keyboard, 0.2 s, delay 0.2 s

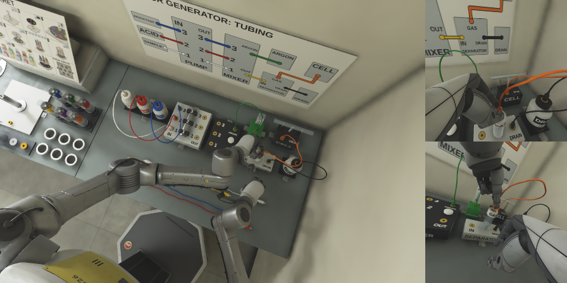R 153 1143 96, 2 97 23, 73 -17 66, 14, tips 15 29 135, 16 72 135, 7 47 80, -11 43 71. L 194 1075 216, 55 82 -17, -30 0 -96, 1, tips 16 -38 134, 17 -61 136, 7 -49 67, -12 -47 60. Base. Camera 1231, 0 97 23, 100 0 0

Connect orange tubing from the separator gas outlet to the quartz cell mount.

L> f2 x1 thumb 0 -2 -2 index 0 2 -1
